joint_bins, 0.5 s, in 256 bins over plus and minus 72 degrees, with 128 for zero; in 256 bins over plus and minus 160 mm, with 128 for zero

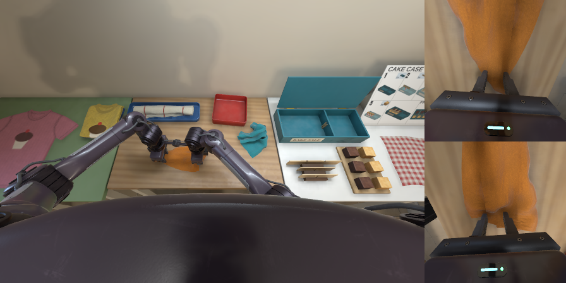R joints 16 -7 -38 67 -35 -82 -16, 416 64 15, 0 0 -100, 100 -2 0, 35. L joints 29 40 -52 81 -72 -40 15, 427 233 14, 0 0 -100, -100 7 0, 35. Torso joints 865. Base. Head 0 62. Camera 118 2 756, 47 0 -88, 0 -100 0

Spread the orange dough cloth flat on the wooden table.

135 129 125 122 107 133 150 81 128 128 128 128 128 128 128 81 128 128 128 128 128 128
